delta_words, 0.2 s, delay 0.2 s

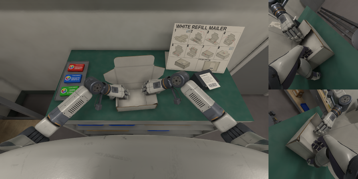R 100 638 346, -6 96 27, -100 -3 -9, 48, tips 15 15 125, 21 80 125, 4 77 125, -12 75 122, -28 77 109. L -95 666 323, -4 98 18, -100 -2 -8, 72, tips 15 -4 124, 21 -92 125, 4 -90 125, -13 -91 122, -28 -93 108. Base. Head 0 60. Camera 1485, 0 87 50, 100 0 0

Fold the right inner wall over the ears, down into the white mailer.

R right 6 down 3 away 1 tipright 1 close 20t500513499i500489500m500493500r500494500l500496500 L down 1 tipaway 0 open 1t500501500i501500500m500500500r500500500l500500500 B500500500
